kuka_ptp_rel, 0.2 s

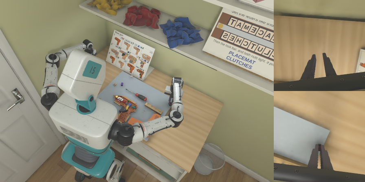R joints 80 45 -82 63 83 -88 13, 571 -375 50, 0 -1 -100, 8 -100 1, 8. L joints 98 39 -109 59 -77 81 -69, 591 344 88, 0 0 -100, 100 4 0, 25. Torso joints 375. Base. Camera -360 -444 1342, 57 22 -79, 41 -91 4

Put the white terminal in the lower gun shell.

R: PTP_REL {A1 1.17, A2 -0.23, A3 0.59, A4 -0.80, A5 0.51, A6 -1.68, A7 -0.64}
R: GRIP(5.2)
L: PTP_REL {A1 0.00, A2 0.01, A3 -0.08, A4 -0.26, A5 0.08, A6 -0.01, A7 3.22}
L: GRIP(27.9)
